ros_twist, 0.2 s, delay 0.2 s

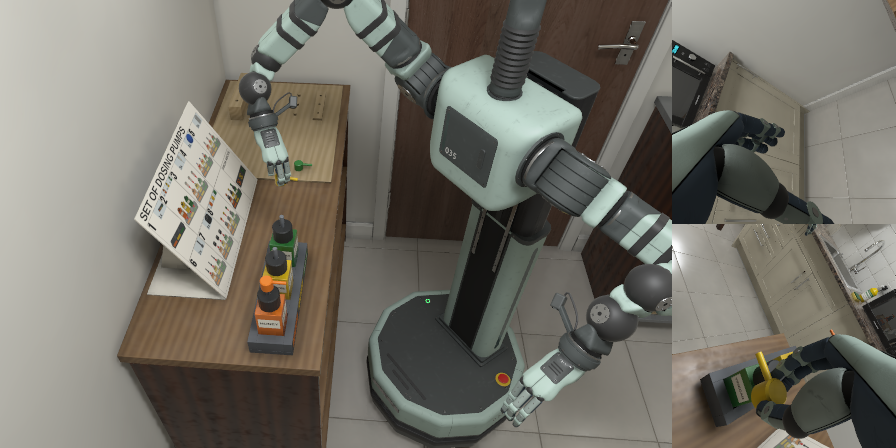R 428 -264 231, 0 0 -100, 22 98 0, 19, tips 13 24 104, 19 55 105, 5 55 105, -8 36 47. L 341 419 192, 1 1 -100, -100 5 -1, 81, tips 13 10 103, 18 -89 104, 3 -89 105, -11 -90 102. Base. Camera 849 584 1067, -38 -57 -73, -83 56 0

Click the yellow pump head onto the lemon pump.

right_twist: {linear: {x: 0.140, y: 0.199, z: 0.046}, angular: {x: 0.04, y: 0.02, z: 0.05}}
right_gripper: {position: 0.004}
right_thumb: {thumb_x: 0.000, thumb_y: 0.000, thumb_z: 0.000}
right_index: {index_x: 0.000, index_y: 0.000, index_z: 0.000}
right_middle: {middle_x: 0.000, middle_y: 0.000, middle_z: 0.000}
right_ring: {ring_x: 0.000, ring_y: 0.000, ring_z: 0.000}
left_twist: {linear: {x: 0.000, y: 0.000, z: 0.000}, angular: {x: 0.00, y: 0.00, z: 0.00}}
left_gripper: {position: 0.081}
left_thumb: {thumb_x: 0.000, thumb_y: 0.000, thumb_z: 0.000}
left_index: {index_x: 0.000, index_y: 0.000, index_z: 0.000}
left_middle: {middle_x: 0.000, middle_y: 0.000, middle_z: 0.000}
left_ring: {ring_x: 0.000, ring_y: 0.000, ring_z: 0.000}
cmd_vel: {linear: {x: 0.000, y: 0.000}, angular: {z: 0.00}}
